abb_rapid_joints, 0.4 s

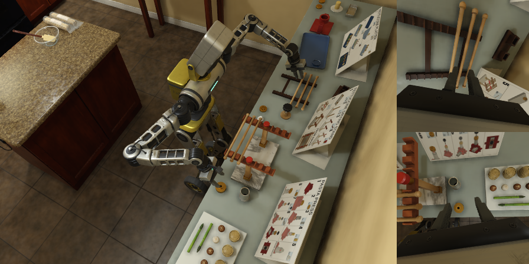R joints 91 108 -82 133 -91 70 17, 338 -389 263, 45 8 -89, 17 -98 0, 55. L joints 83 89 -100 97 -97 49 102, 435 497 128, 41 0 -91, 91 0 41, 23. Torso joints 458. Base. Camera 633 -856 1572, -33 42 -84, 87 49 -10
T_ROB_R: MoveAbsJ [90.6,107.8,-81.8,133.0,-91.5,70.3,16.5], vmax, fine, tool0;
T_ROB_R: g_MoveTo 54.6;
T_ROB_L: MoveAbsJ [82.6,88.8,-100.0,97.3,-97.5,49.0,101.7], vmax, fine, tool0;
T_ROB_L: g_MoveTo 23.4;
Set_torso [457.8];
Set_base [0.0,0.0,0.0];

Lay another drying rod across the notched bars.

T_ROB_R: MoveAbsJ [90.5,107.8,-82.1,133.0,-91.7,69.9,16.5], vmax, fine, tool0;
T_ROB_L: MoveAbsJ [79.5,82.4,-110.6,90.6,-98.6,35.4,103.8], vmax, fine, tool0;
Set_torso [459.5];
